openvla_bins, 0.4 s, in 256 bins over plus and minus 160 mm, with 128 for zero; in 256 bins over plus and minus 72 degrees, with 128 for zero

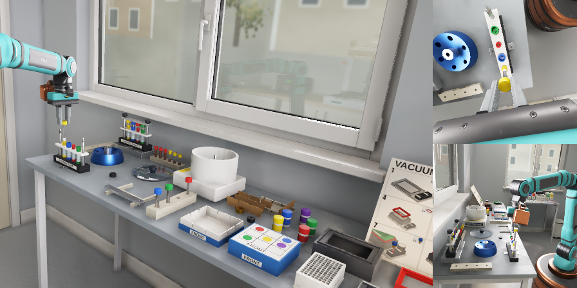R -629 -93 1448, -10 96 26, -59 16 -79, 22. Camera 533, 10 -96 -26

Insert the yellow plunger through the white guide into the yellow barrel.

126 159 137 128 128 128 1
